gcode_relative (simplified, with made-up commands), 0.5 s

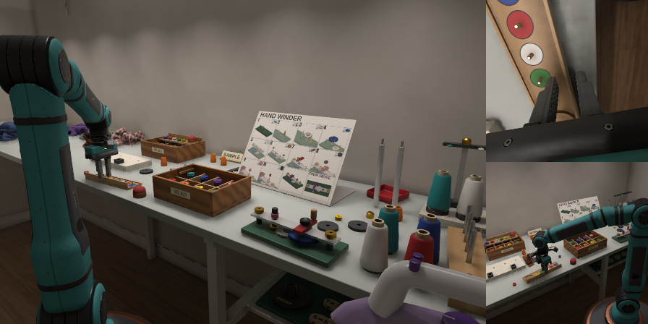R 238 497 841, 0 0 -100, -90 -44 0, 24. Base. Camera 62 -814 1220, 51 82 -26, 85 -53 -1

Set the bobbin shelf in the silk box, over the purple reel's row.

G91 G1 X0.0 Y0.4 Z-5.9
